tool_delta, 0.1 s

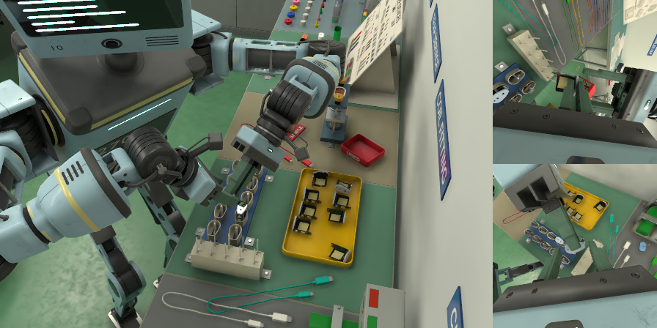R -47 694 680, 54 77 34, 52 2 -85, 52. L -28 703 692, -54 64 -55, -55 -76 -34, 6. Base. Camera 1720, 0 67 74, 100 0 0

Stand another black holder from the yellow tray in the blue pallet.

R499500511501499500500 L500500500500500500494 B500500500
